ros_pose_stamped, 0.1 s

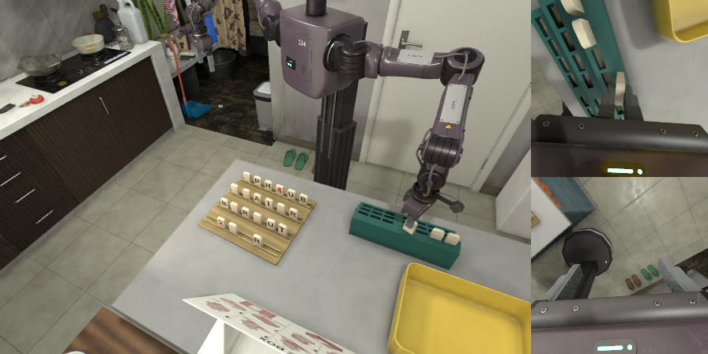R 353 -369 390, 0 0 -100, 0 -100 0, 110. L 162 627 153, 1 0 -100, 100 10 1, 11. Base. Camera 825 894 943, -36 -63 -69, -83 55 -6
right_pose: {position: {x: 0.3530, y: -0.3694, z: 0.3895}, orientation: {x: -1.000, y: 0.000, z: 0.001, w: 0.000}}
right_gripper: {position: 0.1100}
left_pose: {position: {x: 0.1624, y: 0.6273, z: 0.1529}, orientation: {x: 0.672, y: 0.741, z: 0.001, w: 0.003}}
left_gripper: {position: 0.0108}
base: {forward: 0.0000, left: 0.0000, turn_left: 0.000}

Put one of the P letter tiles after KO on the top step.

right_pose: {position: {x: 0.3534, y: -0.3693, z: 0.3899}, orientation: {x: -1.000, y: 0.000, z: 0.001, w: 0.000}}
left_pose: {position: {x: 0.1322, y: 0.6478, z: 0.1490}, orientation: {x: 0.552, y: 0.834, z: 0.001, w: 0.002}}
left_gripper: {position: 0.0000}
base: {forward: 0.0000, left: -0.0001, turn_left: 0.000}
